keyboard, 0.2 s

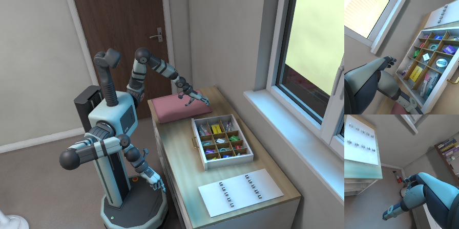R -167 1034 811, 1 100 0, 82 -1 -58, 61, tips 13 -11 103, 12 90 104, 5 37 62, -8 34 55. L 70 1036 1427, 0 100 0, -99 0 11, 81, tips 12 31 89, 18 -110 89, 3 -110 91, -11 -111 88. Base. Camera 2025, -5 60 79, 100 9 0

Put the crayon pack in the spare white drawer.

esc
